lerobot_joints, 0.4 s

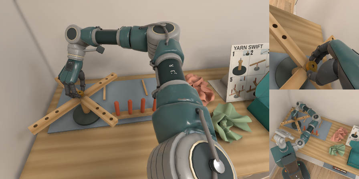R joints 110 61 -115 80 137 -84 -91, 508 -293 161, 0 0 -100, -22 97 0, 22, tips 15 28 124, 24 65 125, 5 66 125, -10 41 57, -22 41 51. Torso joints 609. Base. Head -58 43. Camera 97 -75 556, 38 -62 -69, -85 -53 0
{"j1.pos": 110.0, "j2.pos": 61.4, "j3.pos": -114.6, "j4.pos": 79.8, "j5.pos": 137.2, "j6.pos": -84.2, "j7.pos": -90.5, "grip.pos": 23, "thumb_x.pos": 14.7, "thumb_y.pos": 28.1, "thumb_z.pos": 124.0, "index_x.pos": 23.5, "index_y.pos": 64.7, "index_z.pos": 125.1, "middle_x.pos": 5.4, "middle_y.pos": 65.5, "middle_z.pos": 125.2, "ring_x.pos": -9.8, "ring_y.pos": 41.5, "ring_z.pos": 56.5, "little_x.pos": -21.8, "little_y.pos": 41.3, "little_z.pos": 51.4, "t1.pos": 609.1, "forward.pos": 0.0, "left.pos": 0.0, "turn_left.pos": 0.0, "pan.pos": -58.0, "tilt.pos": 43.1}

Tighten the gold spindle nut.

{"j1.pos": 120.5, "j2.pos": 75.0, "j3.pos": -121.3, "j4.pos": 100.2, "j5.pos": 118.7, "j6.pos": -56.3, "j7.pos": -38.6, "grip.pos": 7, "thumb_x.pos": 16.0, "thumb_y.pos": 42.3, "thumb_z.pos": 120.1, "index_x.pos": 22.5, "index_y.pos": 58.9, "index_z.pos": 123.5, "middle_x.pos": 5.4, "middle_y.pos": 57.1, "middle_z.pos": 122.1, "ring_x.pos": -9.9, "ring_y.pos": 43.0, "ring_z.pos": 55.8, "little_x.pos": -21.7, "little_y.pos": 41.9, "little_z.pos": 50.7, "t1.pos": 608.4, "forward.pos": 0.1, "left.pos": 0.0, "turn_left.pos": 0.0, "pan.pos": -58.0, "tilt.pos": 43.1}
